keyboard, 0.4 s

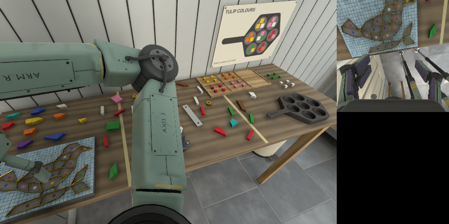R -319 331 126, 0 100 0, 99 0 13, 98. Base. Camera 487, 0 71 71, 100 0 0

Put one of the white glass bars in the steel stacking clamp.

> d7 f21 w86 e19 x37
